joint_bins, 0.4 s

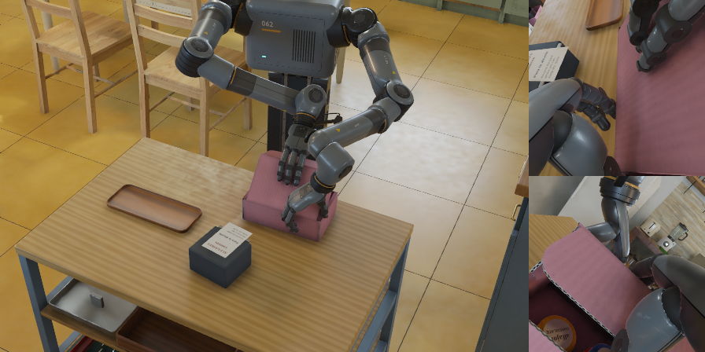R joints 87 22 -97 107 29 -92 116, 526 118 122, 32 -7 -94, 94 -4 33, 96, tips 17 -9 123, 29 108 122, 6 105 124, -18 102 121. L joints 58 39 -44 69 84 -83 -39, 643 175 76, -19 20 -96, -28 93 25, 70, tips 17 -3 123, 28 -92 124, 6 -88 125, -16 -84 121. Torso joints 683. Base. Camera 2045 381 1278, -78 -18 -60, -24 97 2

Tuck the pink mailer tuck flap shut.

123 135 140 118 148 148 110 208 128 127 128 128 126 128 128 129 128 128 128 129 127 129 129 131 128 128 129 181 128 128 128 128 128 128 128 128 128 128 128 128 128 128 128 128
